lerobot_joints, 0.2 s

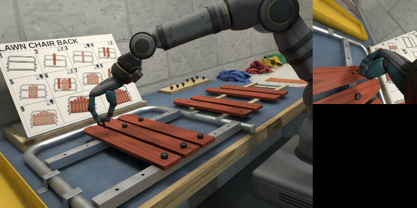R joints -41 27 4 78 -2 33 0, 467 417 86, 8 7 -99, 70 71 10, 9, tips 12 29 104, 19 50 105, 5 50 105. Torso joints 427. Base. Camera -104 725 289, 73 -63 -27, -67 -73 -10
{"j1.pos": -41.1, "j2.pos": 26.6, "j3.pos": 4.2, "j4.pos": 77.8, "j5.pos": -2.0, "j6.pos": 32.6, "j7.pos": 0.0, "grip.pos": 11, "thumb_x.pos": 12.4, "thumb_y.pos": 29.3, "thumb_z.pos": 103.7, "index_x.pos": 19.4, "index_y.pos": 50.5, "index_z.pos": 104.9, "middle_x.pos": 4.8, "middle_y.pos": 50.4, "middle_z.pos": 105.2, "t1.pos": 427.0, "forward.pos": 0.0, "left.pos": 0.0, "turn_left.pos": 0.0}

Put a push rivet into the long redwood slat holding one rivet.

{"j1.pos": -41.1, "j2.pos": 26.8, "j3.pos": 4.2, "j4.pos": 78.3, "j5.pos": -2.1, "j6.pos": 32.0, "j7.pos": 0.0, "grip.pos": 0, "thumb_x.pos": 12.5, "thumb_y.pos": 35.7, "thumb_z.pos": 101.7, "index_x.pos": 19.0, "index_y.pos": 48.1, "index_z.pos": 104.2, "middle_x.pos": 5.5, "middle_y.pos": 46.6, "middle_z.pos": 103.0, "t1.pos": 427.0, "forward.pos": 0.0, "left.pos": 0.1, "turn_left.pos": 0.0}
